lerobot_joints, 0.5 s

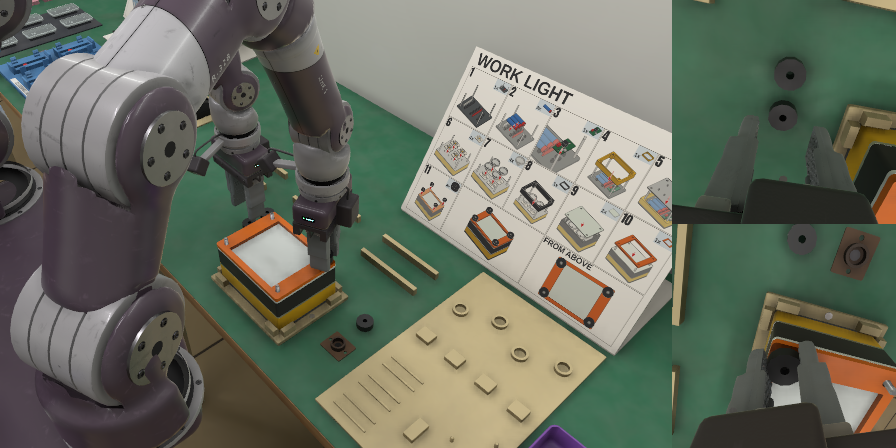R joints -22 24 33 97 0 26 85, 402 -53 896, 0 0 -100, -89 -46 0, 23. L joints -6 27 36 100 1 18 6, 407 153 857, 1 0 -100, 1 -100 0, 38. Torso joints 721. Base. Camera -6 -555 1543, 48 56 -67, 76 -65 0
{"right_j1.pos": -21.8, "right_j2.pos": 23.5, "right_j3.pos": 33.3, "right_j4.pos": 96.9, "right_j5.pos": -0.4, "right_j6.pos": 26.1, "right_j7.pos": 84.8, "right_grip.pos": 25, "left_j1.pos": -5.9, "left_j2.pos": 27.0, "left_j3.pos": 35.6, "left_j4.pos": 99.5, "left_j5.pos": 0.7, "left_j6.pos": 17.5, "left_j7.pos": 6.0, "left_grip.pos": 40, "t1.pos": 720.6, "forward.pos": 0.0, "left.pos": 0.0, "turn_left.pos": 0.0}

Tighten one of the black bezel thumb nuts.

{"right_j1.pos": -21.7, "right_j2.pos": 23.2, "right_j3.pos": 33.4, "right_j4.pos": 97.3, "right_j5.pos": 0.2, "right_j6.pos": 25.5, "right_j7.pos": 153.3, "right_grip.pos": 14, "left_j1.pos": -5.9, "left_j2.pos": 26.9, "left_j3.pos": 35.6, "left_j4.pos": 99.6, "left_j5.pos": 0.7, "left_j6.pos": 17.5, "left_j7.pos": 6.1, "left_grip.pos": 40, "t1.pos": 720.6, "forward.pos": 0.2, "left.pos": -0.1, "turn_left.pos": 0.0}
